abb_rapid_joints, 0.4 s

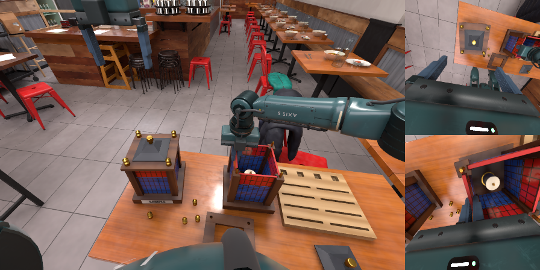R joints 91 13 -105 76 -86 76 -121, 509 -34 197, 0 -1 -100, 6 -100 1, 5. L joints 138 40 -120 81 124 -100 34, 476 263 510, 0 0 -100, 0 -100 0, 110. Torso joints 464. Base. Camera 112 14 639, 74 13 -67, 17 -99 0
T_ROB_R: MoveAbsJ [90.7,13.1,-105.1,76.1,-85.8,76.2,-121.2], vmax, fine, tool0;
T_ROB_R: g_MoveTo 4.9;
T_ROB_L: MoveAbsJ [138.1,39.9,-120.2,81.0,124.0,-99.5,34.2], vmax, fine, tool0;
T_ROB_L: g_MoveTo 110.0;
Set_torso [463.9];
Set_base [0.0,0.0,0.0];

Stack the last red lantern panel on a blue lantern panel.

T_ROB_R: MoveAbsJ [88.9,12.6,-105.9,75.1,-87.0,74.6,-121.4], vmax, fine, tool0;
T_ROB_R: g_MoveTo 16.3;
Set_base [-0.1,-0.1,0.0];
